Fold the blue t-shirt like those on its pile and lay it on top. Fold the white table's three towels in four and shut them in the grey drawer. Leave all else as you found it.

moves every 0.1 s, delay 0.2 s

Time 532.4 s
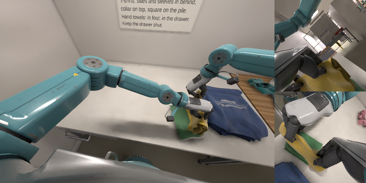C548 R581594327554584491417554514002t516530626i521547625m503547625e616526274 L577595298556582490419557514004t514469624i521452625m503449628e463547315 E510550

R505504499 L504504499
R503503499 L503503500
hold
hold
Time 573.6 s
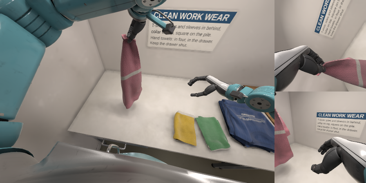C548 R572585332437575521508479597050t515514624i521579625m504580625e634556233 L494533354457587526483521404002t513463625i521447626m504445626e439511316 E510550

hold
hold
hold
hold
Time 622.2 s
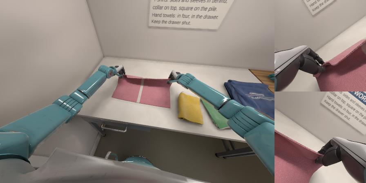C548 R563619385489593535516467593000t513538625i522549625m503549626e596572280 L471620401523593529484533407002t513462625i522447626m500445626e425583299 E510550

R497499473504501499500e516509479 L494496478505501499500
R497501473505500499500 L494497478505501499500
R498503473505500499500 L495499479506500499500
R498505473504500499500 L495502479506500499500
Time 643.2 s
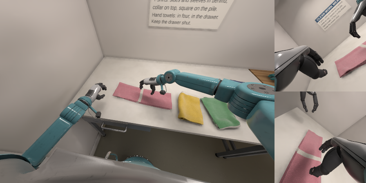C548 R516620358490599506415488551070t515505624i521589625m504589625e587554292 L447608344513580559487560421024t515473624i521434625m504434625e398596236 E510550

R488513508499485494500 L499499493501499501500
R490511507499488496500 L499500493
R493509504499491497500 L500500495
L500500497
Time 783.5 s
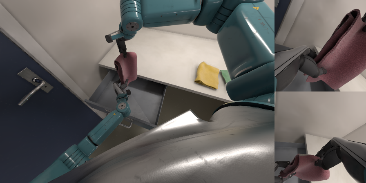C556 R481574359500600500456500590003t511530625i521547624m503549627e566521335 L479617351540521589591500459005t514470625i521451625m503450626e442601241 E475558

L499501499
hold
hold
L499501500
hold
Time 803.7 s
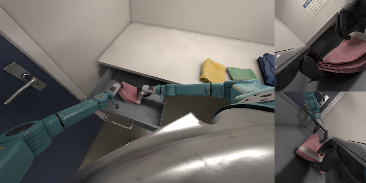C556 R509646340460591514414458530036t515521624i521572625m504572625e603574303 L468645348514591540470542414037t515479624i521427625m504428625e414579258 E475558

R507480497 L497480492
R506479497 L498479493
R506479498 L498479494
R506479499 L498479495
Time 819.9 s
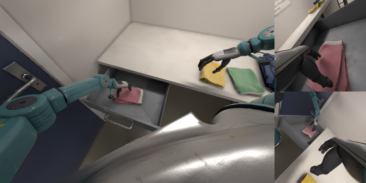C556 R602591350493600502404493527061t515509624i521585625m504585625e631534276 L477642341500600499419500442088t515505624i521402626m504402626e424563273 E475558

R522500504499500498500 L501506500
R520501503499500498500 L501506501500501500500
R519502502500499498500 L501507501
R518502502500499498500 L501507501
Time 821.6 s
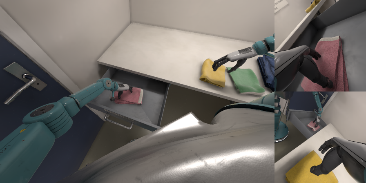C556 R625594352500600500403500524061t515509624i521585625m504585625e628534284 L478651342501600500417501444089t515506624i521402626m504402625e432572271 E475558

Lm500499501 E477468
E455437
Lt500497501i500500501 E438413
Lt499496501 E434408
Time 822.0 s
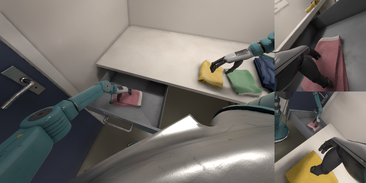C554 R621594355500600500402500521061t515509624i521585625m504585625e627535287 L474651340501600500419501441089t515506624i521402625m504402625e431573268 E473556

E445424
E467454
Lt500497500
Lm501498500
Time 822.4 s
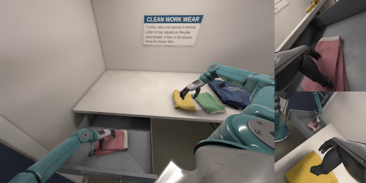C535 R589600375500600500400500497061t515509624i521585625m504585625e611541310 L450657326500600501435501424088t515505625i521402626m504402625e425578246 E460537

hold
hold
Lm500499500
hold
L499504499499499500500
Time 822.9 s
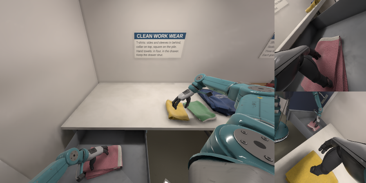C528 R577603381500600501401500489061t515509624i521585625m504585625e604543318 L442659320500600501442501419088t515504624i521402626m505401625e424581238 E455530

L498504500499496500500
L496504500499493501500
L493503500499488501500
L491503500499485501500i500501500e491501493
L491503500499484500500m499501500e492501494
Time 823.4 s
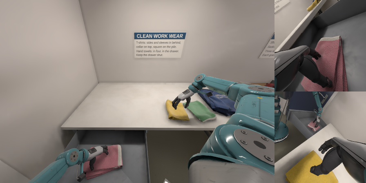C528 R577603381500600501401500489061t515509624i521585625m504585625e604543318 L442659320501600500446501416089t514504624i521401626m505400625e423581237 E455530

L491503500500484500500t501500500i500502499
L490503500500484501500m499502500
L489503500499484501500t501501500
L489503500499484500500
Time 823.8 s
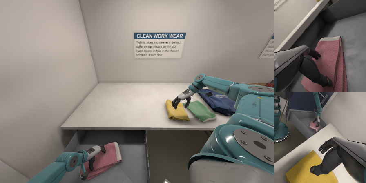C528 R577603380500600500401500489061t515509624i521585625m504585625e604543318 L439659321501600500465501406087t515503625i522401625m504400625e419580235 E455530

L489503500499484500500t500502500i499501501
L489503500499484500500i499501501
L488503500500484501500
L488503500500483501500
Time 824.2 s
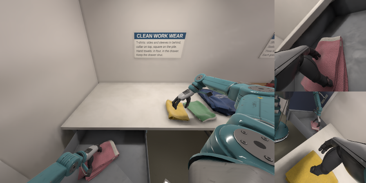C528 R577603380500600500401500489061t515509624i521585625m504585625e604543318 L435659321501600500487500401087t515504624i522402624m504402625e418579234 E455530

L488503500500483500500m500501500e502504499
L489503501499484500500i499501501
L490503500499484501500
L490504500499484501500
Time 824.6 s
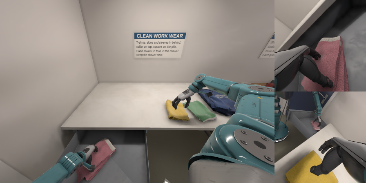C528 R577603380500600500401500489061t515509624i521585625m504585625e604543318 L431659322501600501511501401088t515505624i521402625m504402625e418580233 E455530

L489504500500484500500
L489503500499483500500
L490503500499483500500i500499500m500499500
L490504500499484501500t500499500
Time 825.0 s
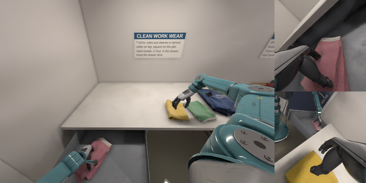C528 R577603380500600500401500489061t515509624i521585625m504585625e604543318 L427659322501600501532500405088t515505624i521403626m504402625e419582233 E455530

L490504500499484501500
L490503500499484500500i500500499
L491503500500484500500
L492504499499487500500
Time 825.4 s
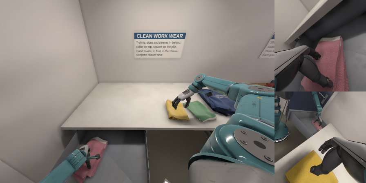C528 R577603380500600500401500489061t515509624i521585625m504585625e604543318 L423659323500600500553500415089t515505624i521402626m504402625e423583235 E455530

L495503499499491500500
Lt500498500
L498503499
Lt501498501m499500501
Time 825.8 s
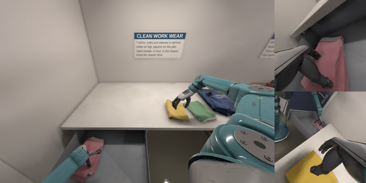C528 R577603380500600500401500489061t515509624i521585625m504585625e604543318 L420659323501600500567500426089t515505624i521402625m504402625e426584237 E455530

hold
hold
L499498499
L500492499i500500501m499499500e492494500
L500483499500502500500
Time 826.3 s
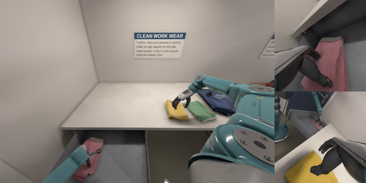C528 R577603380500600500401500489061t515509624i521585625m504585625e604543318 L420659323500600500568500427088t515504625i521402625m504402626e426584237 E455530

L501473498500505500500
L503468498501507500500i500501500m501499499
L503468496501509501500t500496501i500504501m501501500
L503469495501511501500t500502500i500499500m501499500
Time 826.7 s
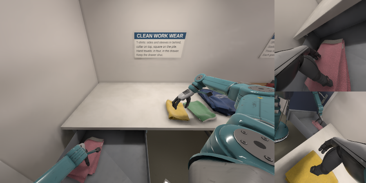C528 R577603380500600500401500489061t515509624i521585625m504585625e604543317 L420654322500600500566500425087t516503625i521401626m503401626e421581235 E455530

L503469494501511501500t500497500i500501500m500501500e478484489
L504469492501511500500t500493500i500504500m500503500e479483489
L504469491501510500500t500486501i500508501m500505500e480484488
L504474491501509501500t499505499i500498499m500499500e484487490
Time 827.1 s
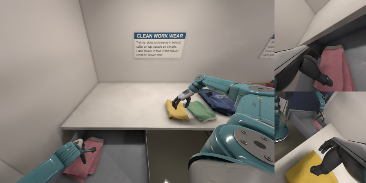C528 R577603380500600500401500489061t515509624i521585625m504585625e604543318 L422639320498600502554503416086t516503625i521403626m504401626e411575230 E455530

L503481493501507501500i500495499m500498500
L502489496500504500500
hold
hold
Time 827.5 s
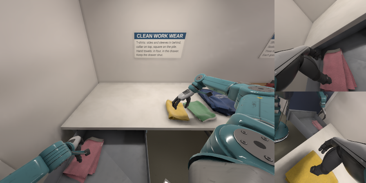C528 R577603380500600500401500489061t515509624i521585625m504585625e604543318 L423628317497600505542505409082t515500625i521404626m504403626e404570226 E455530

hold
hold
R500502503500501500500t500505500i500496500m500496500
R501505506500502499500t500506500i500495500m500495500
R502508509500503499500i500495500m500495500
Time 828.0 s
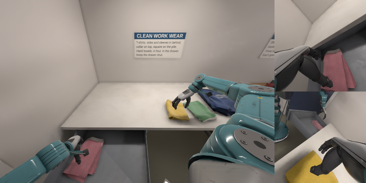C528 R577603380500600500401500489061t515509624i521585625m504585625e604543318 L424627316498600504541505409088t515505625i521402625m504402626e404569226 E455530

R502510510500504500500t500504500i500495500m500495500
R501511510500505500500t500508500i500495500m500497500
R502512510500505500500t500501500i500498500
R501512508500504500500t500506499i500496499m500497499
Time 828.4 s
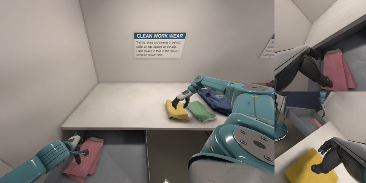C528 R578605383501600500400501493051t515514624i521580625m504580625e602543320 L424627316498600504541505409088t515505625i521402625m504402626e404569226 E455530

R501512506500504500500t500498500i500501500m500499500
R500512504500503500500i500501500
R501513503500502500500
R500513503501502500500m500501500
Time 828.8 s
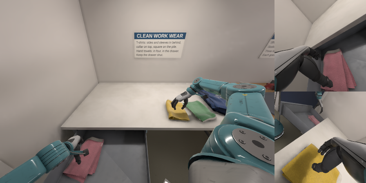C528 R578610387501600500400501499043t515519624i521576625m504577625e599544324 L424627316498600504541505409088t515505625i521402625m504402626e404569226 E455530

R500512503
R501512502500501500500
R500513502
R500513502500501500500
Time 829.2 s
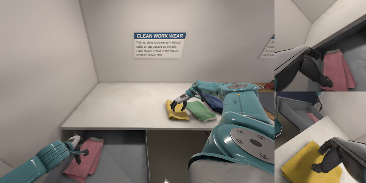C528 R578616388501600500400501503046t515517624i521577625m504577625e597545326 L424627316498600504541505409088t515505625i521402625m504402626e404569226 E455530

R500512501
R500510500500501500500
R500508500
hold
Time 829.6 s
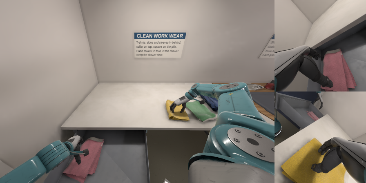C528 R578622389500600500400500504046t515517624i521577625m504578625e594546328 L424627316498600504541505409088t515505625i521402625m504402626e404569226 E455530

L500500500
R501503500
hold
Rm499500501
hold
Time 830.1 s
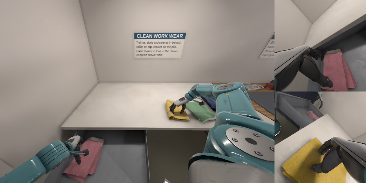C528 R578623389500600500400500505046t515516624i521577625m504577625e593546329 L424627316498600504541505409088t515505625i521402625m504402626e404569226 E455530

R497503501500501499500 L500499500
R491503501i500499501 L500497499
R483502501500502500500t500501500 L500495497501501500500
R475502500500503500500i500501501 L499494495
R470502500500504500500m500502500 L499492494500501500500
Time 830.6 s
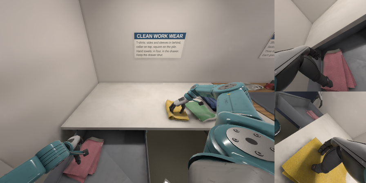C528 R577623390501600500400501506046t515515624i521576625m504576625e594546329 L424626316498600504541505409088t515505625i521402625m504402626e403569226 E455530

R469503500500504500500t500502500i500503500 L500492493500501500500
R469503500500504500500m500503500 L500492493500501500500
R469502500500504500500 L500493493500501500500
R469502500500504500500t500503500i500503500 L499493493500501500500
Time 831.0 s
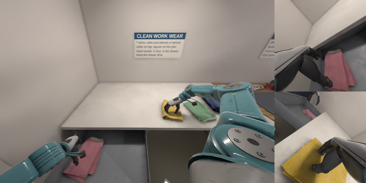C528 R566623390500600501401500511046t515515624i521575626m504576625e595545327 L423623313498600505540506408088t515505625i521402625m504402626e401568223 E455530

R469502499500504500500m501503501 L499493492500501500500
R469503499500505500500 L500492492501501500500
R470503499500508500500 L499493492501501500500
R469503498500510500500t501502500i501502500 L499494492500501500500
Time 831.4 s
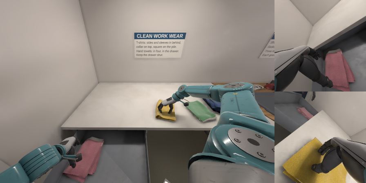C528 R555623389501600501401500516046t515516624i521577626m504577625e595545327 L423620310498600506538506408088t515505625i521402625m504402626e399567220 E455530

R469503496500511500500 L499494491500502500500
R469503495499512500500 L499494491
R469503494499513500500 L499494490500501500500
R469503494500513500500i500502500m499502500 L499494490500501500500e494493492
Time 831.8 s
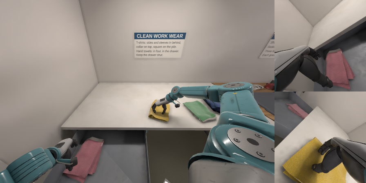C528 R542623389501600501404501528046t514517624i521577625m505578625e595544327 L423617307498600507537507407088t515505625i521402625m504402626e396565216 E455530

R469503493500512500500 L499494490500502500500
R469503492500512500500 L499495491
R470503492500512500500t502501500m500501501 L499496491500501500500
R470503492500513500500 L500496490500501500500
